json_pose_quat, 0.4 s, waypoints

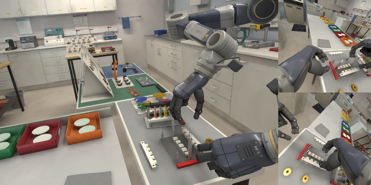R 454 -54 980, 0 1 -100, 100 -4 0, 38, tips 15 20 124, 24 73 125, 6 73 125, -10 40 66, -21 39 60. L 473 90 963, 1 -76 -65, -100 -1 0, 18, tips 15 -30 125, 24 -63 125, 6 -63 125, -10 -40 66, -22 -39 60. Base. Camera 712 428 1274, -21 -91 -35, -96 25 -8
{"right": {"position": [0.454, -0.054, 0.980], "rotation": [0.005, -0.720, -0.694, -0.004], "gripper": 0.038, "thumb": [0.015, 0.020, 0.124], "index": [0.024, 0.073, 0.125], "middle": [0.006, 0.073, 0.125], "ring": [-0.010, 0.040, 0.066], "little": [-0.021, 0.039, 0.060]}, "left": {"position": [0.473, 0.090, 0.963], "rotation": [0.295, 0.644, -0.639, 0.300], "gripper": 0.018, "thumb": [0.015, -0.030, 0.125], "index": [0.024, -0.063, 0.125], "middle": [0.006, -0.063, 0.125], "ring": [-0.010, -0.040, 0.066], "little": [-0.022, -0.039, 0.060]}, "base": [0.000, 0.000, 0.000]}

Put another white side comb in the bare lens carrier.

{"right": {"position": [0.541, -0.062, 0.979], "rotation": [0.006, -0.713, -0.701, -0.002], "thumb": [0.015, 0.021, 0.124]}, "left": {"position": [0.473, 0.089, 0.963], "thumb": [0.015, -0.030, 0.124], "little": [-0.021, -0.039, 0.060]}}
